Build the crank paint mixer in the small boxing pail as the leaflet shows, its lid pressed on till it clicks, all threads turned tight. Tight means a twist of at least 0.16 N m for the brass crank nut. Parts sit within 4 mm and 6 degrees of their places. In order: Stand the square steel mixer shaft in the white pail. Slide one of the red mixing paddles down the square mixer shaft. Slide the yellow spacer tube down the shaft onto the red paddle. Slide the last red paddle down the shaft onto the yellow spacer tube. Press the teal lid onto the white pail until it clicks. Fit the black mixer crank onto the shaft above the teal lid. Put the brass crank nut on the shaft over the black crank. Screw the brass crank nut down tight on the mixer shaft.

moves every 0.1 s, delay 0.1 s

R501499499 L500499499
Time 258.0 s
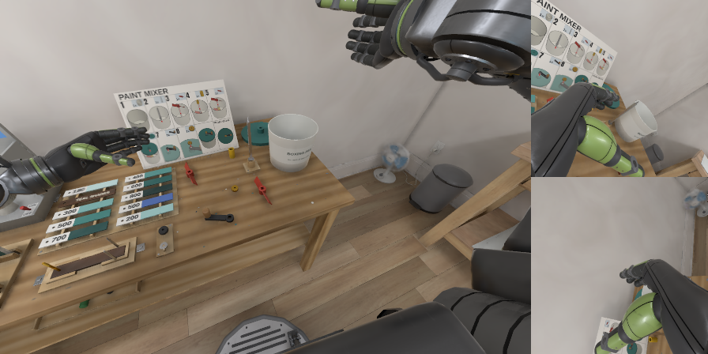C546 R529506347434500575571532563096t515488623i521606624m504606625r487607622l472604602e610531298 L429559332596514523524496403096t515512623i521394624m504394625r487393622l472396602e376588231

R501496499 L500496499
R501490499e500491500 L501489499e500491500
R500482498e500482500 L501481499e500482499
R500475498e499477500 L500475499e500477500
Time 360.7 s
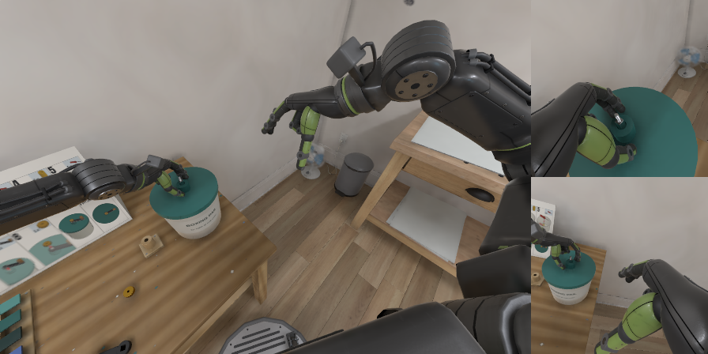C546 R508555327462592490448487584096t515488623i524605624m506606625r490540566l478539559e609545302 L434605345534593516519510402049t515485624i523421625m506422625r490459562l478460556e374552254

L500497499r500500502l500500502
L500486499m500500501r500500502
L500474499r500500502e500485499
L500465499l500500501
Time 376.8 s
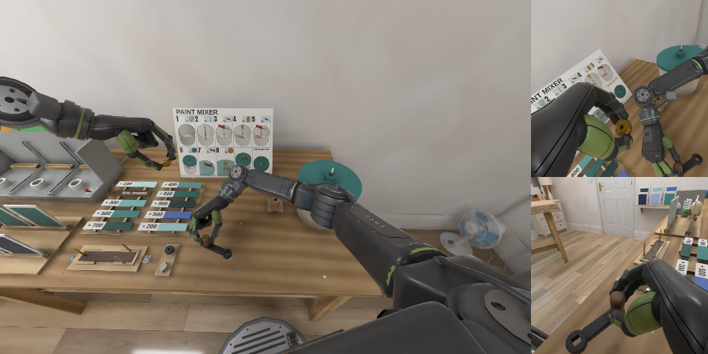C546 R454632314499572431404481481014t515534623i525562625m506563624r490540559l479539553e540591316 L439570332538592490447512416021t515471624i524435625m507435625r490457556l478458551e374540251

Rt505531485i496484494r500501498l500501498
hold
Rt504530486m500484493
Rm500485493r499501499l500501499 Lt502491498
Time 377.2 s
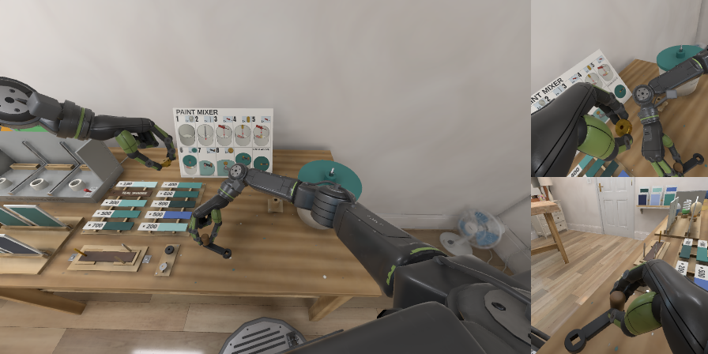C546 R454632314499572430404481481014t516534623i524562625m506563624r491540557l479540552e541591316 L439570332538592490447512416021t515471624i524435625m507435625r490457556l478458551e374540251

hold
R502499499r499501499
hold
hold
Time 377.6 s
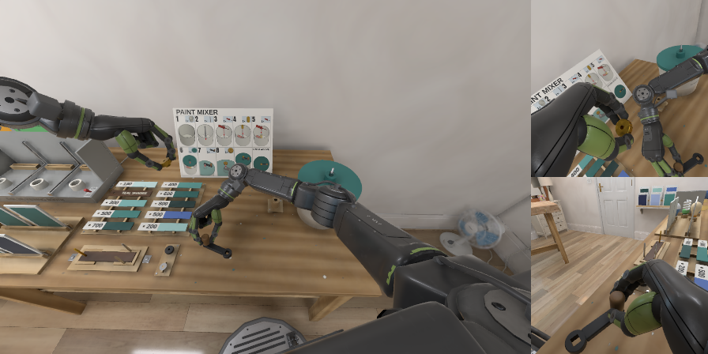C546 R454632314499572430404481481015t516533623i524562625m507563624r490541556l478541551e541592316 L439570332538592490447512416021t517471624i524435625m507435625r490457556l478458551e374540251

Rt504529487i497484494r500502499l500501500
hold
R501491499 Lt500490497
R501476499
R501462499
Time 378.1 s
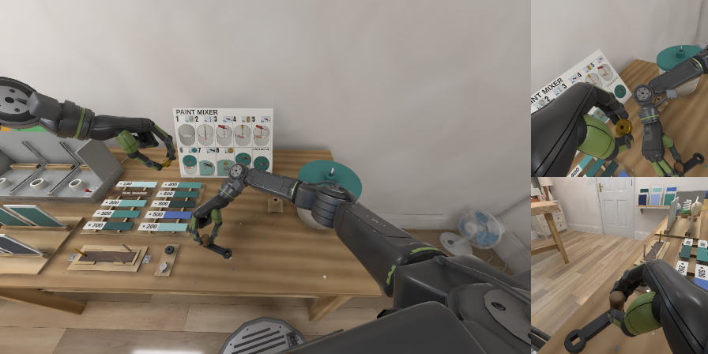C546 R454630313499572430404481481015t516533623i524562625m507563624r490543556l478542551e542590317 L439570332538592490447512416021t517471624i524435625m507435625r490457556l478458551e374540251

R501453499
R501449499e506478511
R501449499e506476510
R501456499
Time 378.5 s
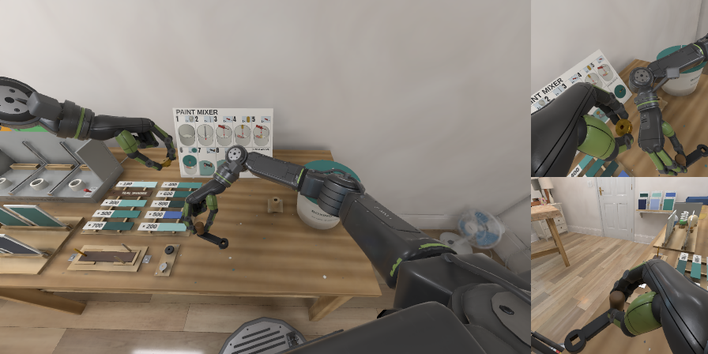C546 R454612313499572431404481481015t516533623i524562625m507563624r490543556l478542551e545584320 L439570332538592490447512416021t517471624i524435625m507435625r490457556l478458551e374540251

R501466499 Lt499491498
R501480499
R502491499
hold
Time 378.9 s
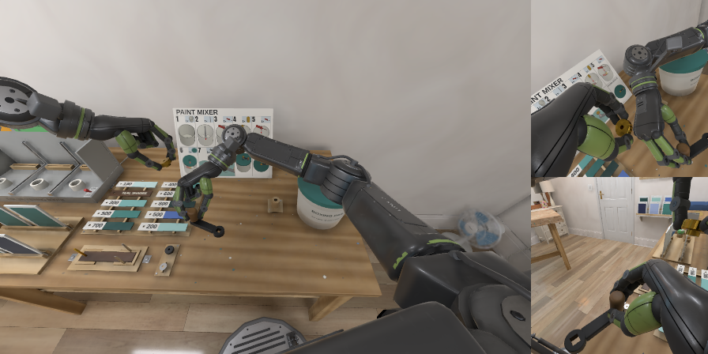C546 R454597313499572431404481481015t516533623i524562625m507563624r490543556l478542551e546577323 L439570332538592490447512416021t516471624i524435625m507435625r490457556l478458551e374540251

hold
hold
B500500497
B499498488
B498496474
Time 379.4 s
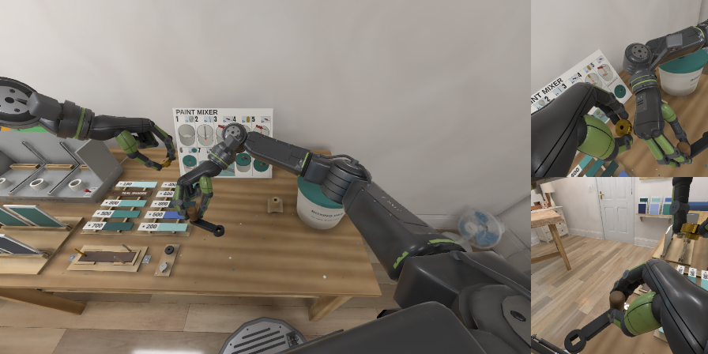C546 R454597313499572430404481481015t516533623i524562625m507563624r490543556l478542551e547577322 L439570332538592490447512416021t516471624i524435625m507435625r490457556l478458551e375540252

B497495460
B496494449
B495492440
B495491434
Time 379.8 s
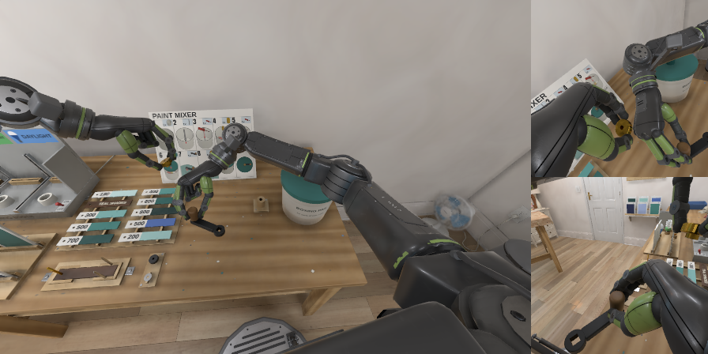C546 R455597313499572430404481481015t516533623i524562625m507563624r490543556l478542551e549577321 L440570332538592490447512416021t516471624i524435625m507435625r490457556l478458551e376540254

B495491429
B494491427
B494491427
B495491431
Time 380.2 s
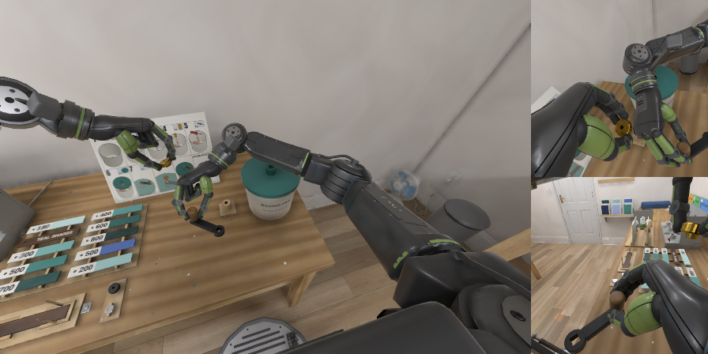C546 R454597313499572430404481481015t516533623i524562625m507563624r490543556l478542551e549577321 L439570332538592489447512416021t516471624i524435625m507435625r490457556l478458551e376540254

B495492437
B496493445
B497494456
L500499499 B498496468
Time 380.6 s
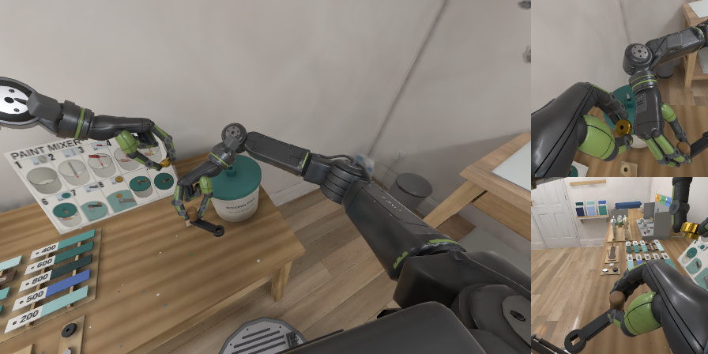C546 R454597313499572430404481481015t516533623i524562625m507563624r490543556l478542551e547577322 L439570332538592490447512416021t516471624i524435625m507435625r490457556l478458551e375540252

B498498481
B500498491
B502490486
B504477469
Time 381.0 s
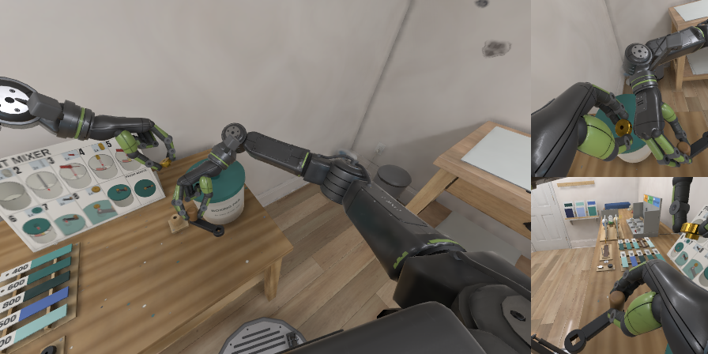C546 R454597313499572430404481481015t516533623i524562625m507563624r490543556l478542551e548577323 L439570332538592490447513416021t516471624i524435625m507435625r490457556l478458551e376540253

B506466453
Lt500489497i499503499 B507461447
B507464450
B505473463
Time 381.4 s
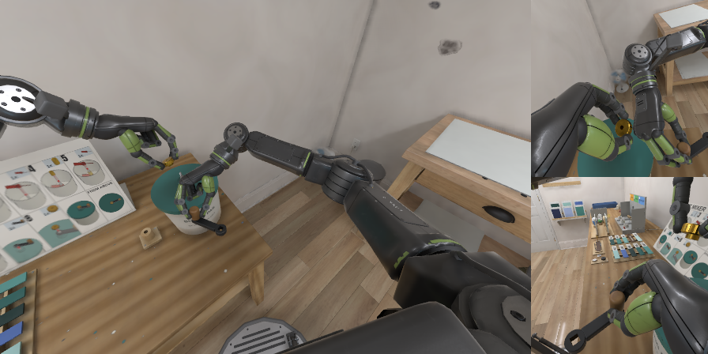C546 R455597314499572430404480481015t516533623i524562625m507563624r490543556l478542551e550577322 L441570333538592489447512416021t515471624i524435625m507435625r490457556l478458551e377540254

B502487482
Lt501488497i499505499m499506498
hold
hold
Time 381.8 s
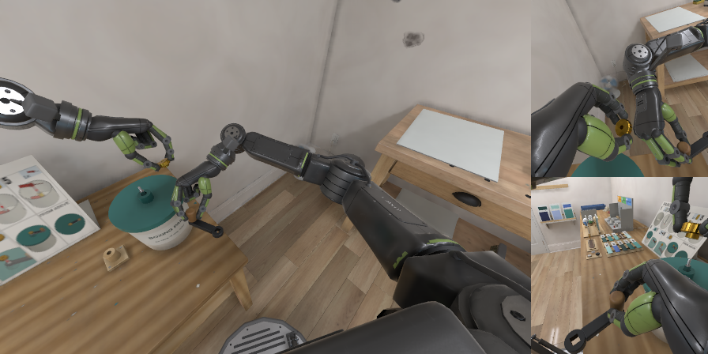C546 R453597312499572431404481481015t516533623i524562625m507563624r490543556l478542551e544577322 L438569331538592490447512416021t516470624i524435625m506435625r490457556l478458551e372541249

L506500503500500500500t500490497i500504499
Lt500491498m500505498
hold
hold
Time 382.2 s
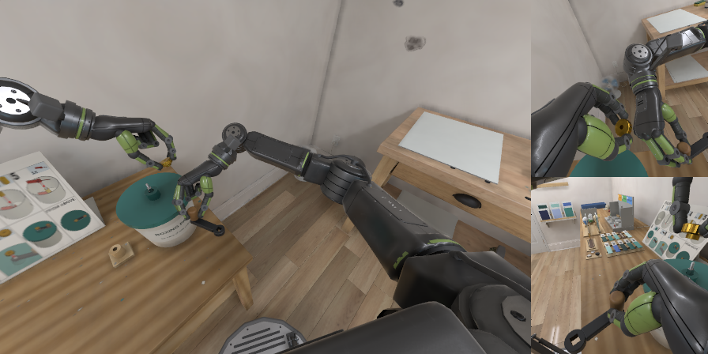C546 R455597314499572430404481481015t516533623i524562625m507563624r490543556l478542551e546577323 L440570332539592490447513416020t516470624i524435625m506435625r490457556l478458551e375540251

L498498497
hold
L499499499
R501494503500506500500 L491499497
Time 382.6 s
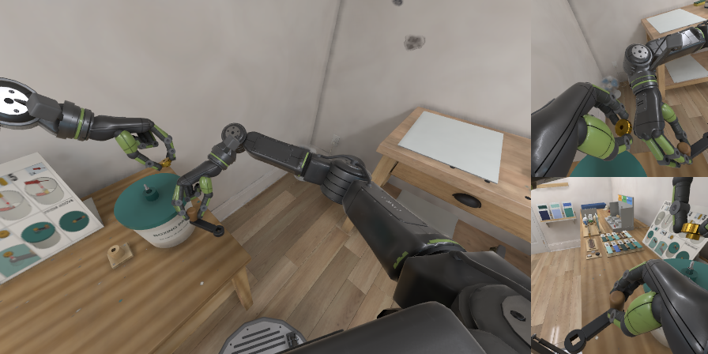C546 R454597313499572430404481481015t516533623i524562625m507563624r490543556l478542551e546577323 L439570332539592490447513416021t515471624i524435625m506435625r490457556l478458551e374541251

R500489507501513500500 L477499493
R498484509501520499500 L464499489
R495480510501524499500 L455498487
R495479511502526499500 L452499486e493505479
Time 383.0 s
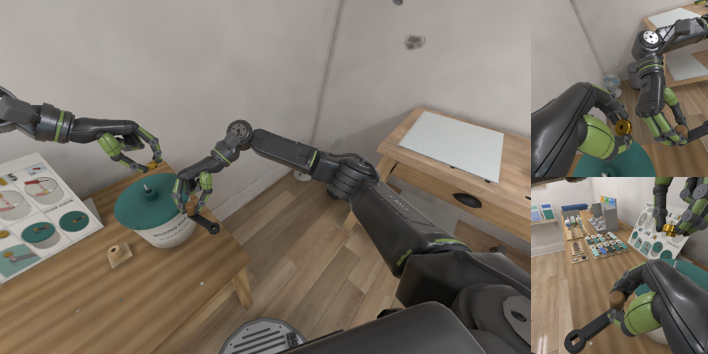C546 R452593316487572432402482499015t516533623i524562625m507563624r490543556l478542551e552576323 L429570330538592490447513416021t515471624i524435625m506435625r490457556l478458551e372543245

R495480511502527499500 L452499486e495501483
R495481512501527499500 L452499487
R495482513501527499500e514470504 L452499487
R493485514501526499500e509466504 L453499487
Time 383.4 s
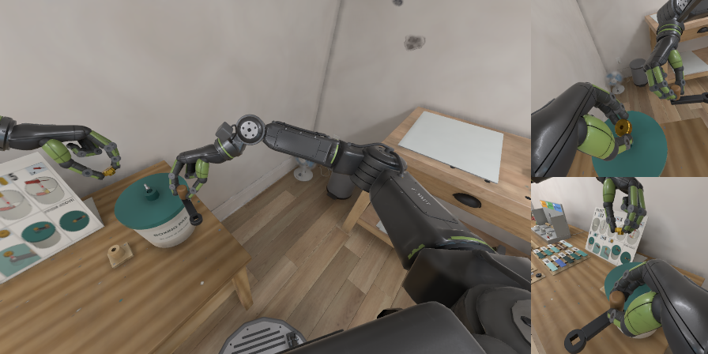C546 R448584323461575446411483542015t516533623i524562625m507563624r490543556l478542551e564565325 L405570323539592490447513416021t515471624i524435625m506435625r490457556l478458551e369545235

R492488515501526499500e503469503 L452499486
R491491516500527499500e496480502 L453499486t500489497i499504499m500506498
R490493517500527499500t504529487i497483493m499486494e488491502 L456499488
R489497518500527499500e481498503 L466499491t500488496i499505498
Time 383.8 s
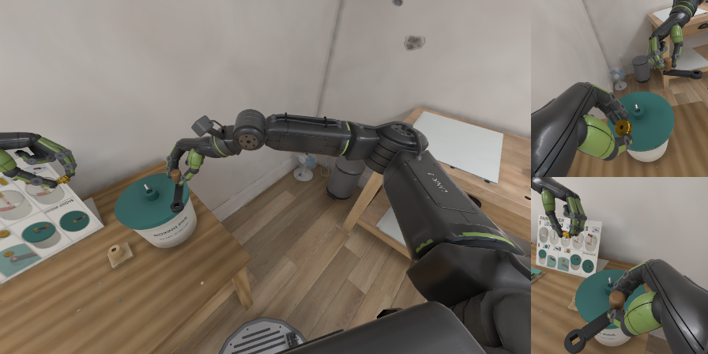C546 R443581331445576466433484573015t516533623i524562625m507563624r490543556l478542551e563556327 L383571318539592490447514416021t515470624i524435625m506435625r490457556l478458551e368546233

R489499518500527499500 L476499493499500501500t500486495i499506498m500507497e502502506
R489500518501527498500 L488498495t501487496
R488499519501527499500 Lt501488497i499505499
R488506518500528499500 L501500499t500491498i499503499m501505498
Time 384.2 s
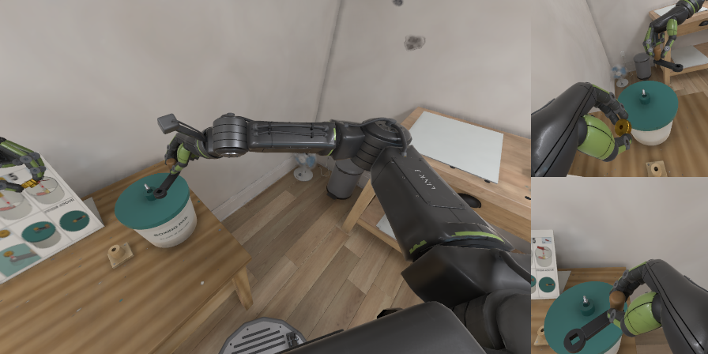C546 R437580340438578490467485593014t516533623i525562625m507563624r490543556l478542551e551556327 L374570315539592490447513416020t515470624i524435625m506435625r490457556l478458551e369546235

R488505518500528499500
R488506517499527498500 L502498499
R488507516499525498500
R491508512500520499500
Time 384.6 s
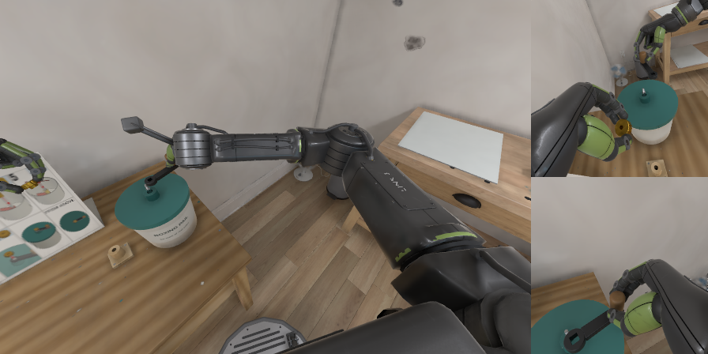C546 R431583349440579515506486599014t516533623i525562625m507563624r490543556l478542551e533557325 L374570315539592490447513416021t515471624i524435625m507434625r490457556l478458551e369545234

R495508508500514499500e475500493
R499505504500508499500
hold
hold
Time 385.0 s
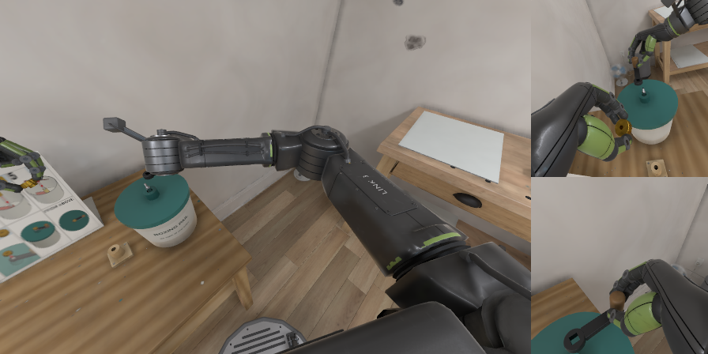C546 R429585353445580525524486596014t516533623i525562625m507563624r490543556l478542551e527556323 L374569315539592490447513416021t515471624i524435625m507434625r490457556l478458551e369545235

hold
R501500499
hold
hold
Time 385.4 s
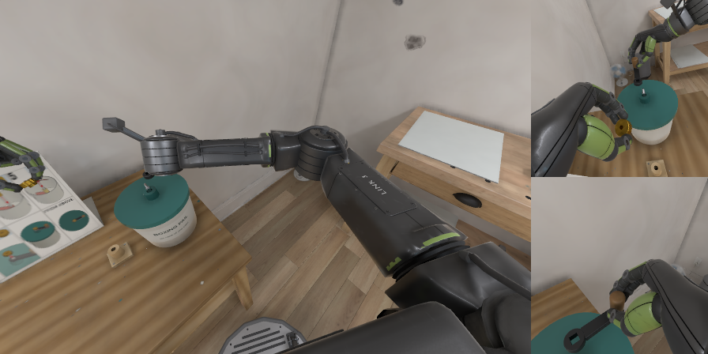C546 R429586353445580525524486596014t516533623i525562625m507563624r490543556l478542551e527557323 L374569315539592490447513416021t515471624i524435625m507434625r490457556l478458551e369545235

R501499499 Lt501490497
L503498499
hold
hold
hold
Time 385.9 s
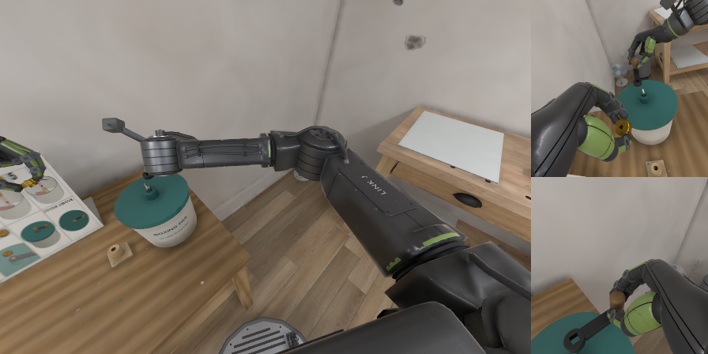C546 R429586353445580525524486596014t516533623i525562625m507563624r490543556l478542551e527557323 L374569315539592490447513416021t515470624i524435625m507434625r490457556l478458551e369545235

R501499497
R500499495500499500500
R499499494
R499499494500499500500
R499499494500498500500
